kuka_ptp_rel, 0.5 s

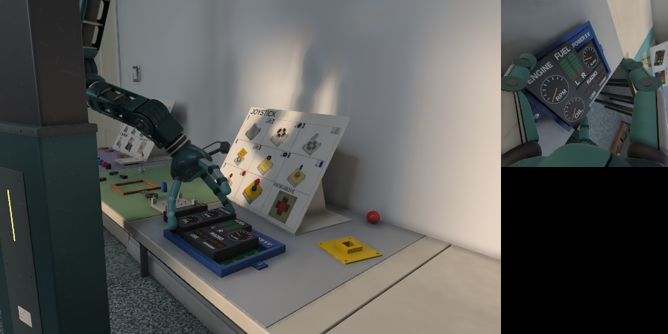R joints 84 -31 107 31 -43 53, 98 -255 875, -25 -70 -67, -93 -4 38, 147, tips 0 -86 151, 61 35 156, -77 45 150. Torso joints 832. Base. Camera -470 -682 1122, 84 49 -22, 51 -86 3

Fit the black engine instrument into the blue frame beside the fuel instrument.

PTP_REL {A1 0.14, A2 0.69, A3 -2.58, A4 1.18, A5 1.54, A6 -1.65}
GRIP(132.4)
